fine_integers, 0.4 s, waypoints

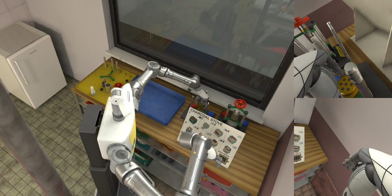R 534 -176 1254, 0 0 -100, 100 0 0, 104, tips 9 -10 133, 25 112 135, 6 113 135, -11 113 131. L 605 502 908, -7 -12 -99, -88 48 0, 33, tips 13 -16 134, 17 -80 135, 7 -49 68, -11 -46 60. Base. Camera 292 -806 2407, -7 67 -74, 100 9 -1
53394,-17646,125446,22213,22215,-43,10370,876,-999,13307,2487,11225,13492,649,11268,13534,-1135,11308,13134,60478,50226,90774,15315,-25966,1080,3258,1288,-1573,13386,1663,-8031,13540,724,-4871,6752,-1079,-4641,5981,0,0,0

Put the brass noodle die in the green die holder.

53347,-17697,125462,22218,22220,-41,10370,877,-993,13308,2491,11221,13493,655,11266,13535,-1140,11305,13136,60519,50214,90026,15356,-26009,1082,1763,1285,-3964,12895,1853,-5695,12972,727,-4847,6782,-1077,-4645,5975,10,-8,-4
